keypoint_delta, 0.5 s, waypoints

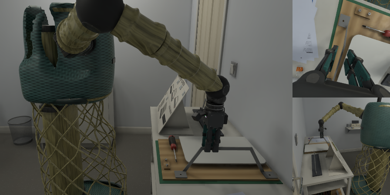R 252 438 792, -1 100 0, 0 0 100, 30. Base. Camera 568, 0 30 95, 100 -1 0

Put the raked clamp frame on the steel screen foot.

R500502500500501529500501469
